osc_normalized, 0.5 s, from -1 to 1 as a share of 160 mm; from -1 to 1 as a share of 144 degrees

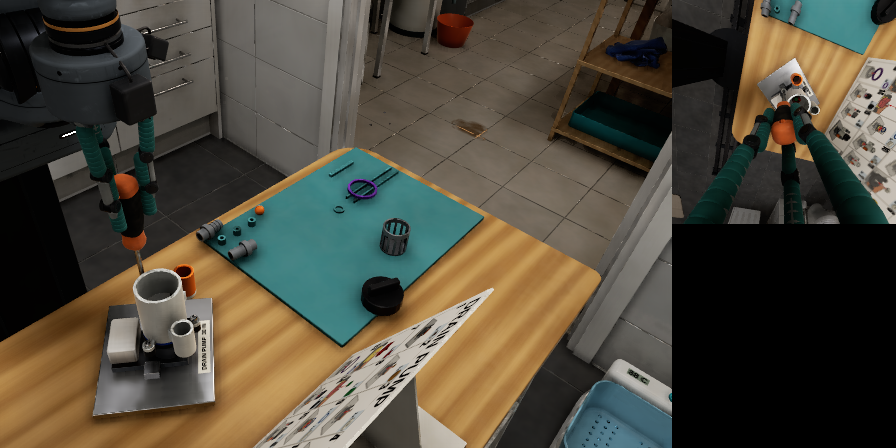R 393 52 245, 1 2 -100, 46 89 2, 31. Base. Camera 880 -180 672, -47 60 -65, 74 67 8

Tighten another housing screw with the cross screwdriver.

[0.019, 0.005, -0.003, -0.002, -0.002, 0.434, 0.71, 0.000, 0.000, 0.000]
